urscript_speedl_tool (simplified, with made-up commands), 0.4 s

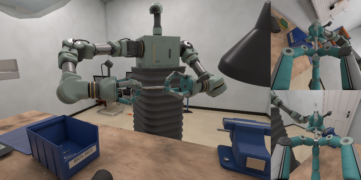R 16 97 501, 97 4 25, 20 49 -85, 12, tips 0 -14 132, 12 7 132, -12 6 132. L 111 100 525, -97 -3 -25, 3 -100 1, 4, tips 0 11 132, 9 -5 132, -8 -5 132. Camera 354, -1 20 98, 100 3 0

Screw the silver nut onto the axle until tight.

right: speedl(in_tool([-0.002, 0.001, 0.001, 0.00, 0.00, 0.00]), a=5)
right: rq_move(220)
right: set_thumb([0.000, -0.030, 0.014])
right: set_index([0.035, 0.020, 0.021])
right: set_middle([-0.035, 0.020, 0.021])
left: speedl(in_tool([0.000, 0.000, 0.000, 0.00, 0.00, 0.00]), a=5)
left: rq_move(243)
left: set_thumb([0.000, 0.000, 0.000])
left: set_index([0.000, 0.000, 0.000])
left: set_middle([0.000, 0.000, 0.000])
